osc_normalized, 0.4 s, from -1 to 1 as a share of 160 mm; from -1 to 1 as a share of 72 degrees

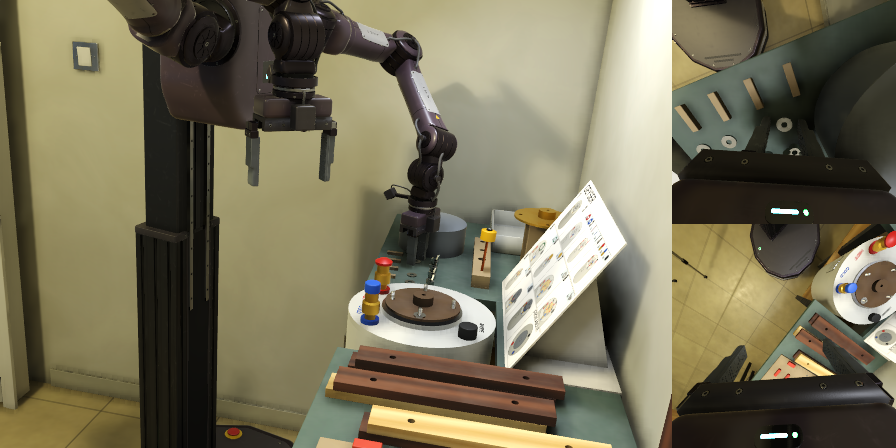R 323 -279 1158, 0 -1 -100, 58 82 -1, 110. L 343 332 832, 0 0 -100, 19 98 0, 38. Base. Camera 833 -1193 1430, -40 86 -31, 90 44 6

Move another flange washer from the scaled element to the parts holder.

[0.000, 0.000, 0.000, 0.000, 0.000, 0.000, -1.00, -0.001, 0.003, 0.050, 0.000, 0.000, 0.000, 0.30, 0.000, 0.000, 0.000]
